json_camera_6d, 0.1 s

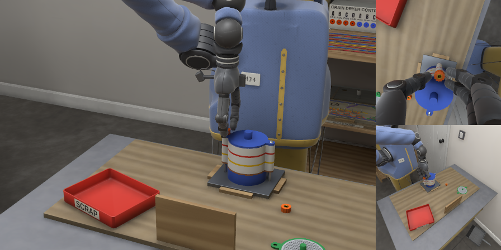R 106 3 1705, 1 92 40, 26 -39 88, 31, tips 0 -27 177, 15 26 178, -15 26 178. Base. Camera 874, -1 -91 -41
{"arm": {"position": [0.106, 0.003, 1.705], "rotation": [-0.966, -0.099, 0.240, 0.259, -0.389, 0.884], "gripper": 0.031, "thumb": [0.000, -0.027, 0.177], "index": [0.015, 0.026, 0.178], "middle": [-0.015, 0.026, 0.178]}, "base": [0.000, 0.000, 0.000]}

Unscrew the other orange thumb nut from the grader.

{"arm": {"position": [0.105, 0.003, 1.706], "rotation": [-0.784, -0.248, 0.569, 0.621, -0.319, 0.716], "gripper": 0.031, "thumb": [0.000, -0.027, 0.177], "index": [0.015, 0.027, 0.178], "middle": [-0.015, 0.026, 0.178]}, "base": [0.000, 0.000, 0.000]}
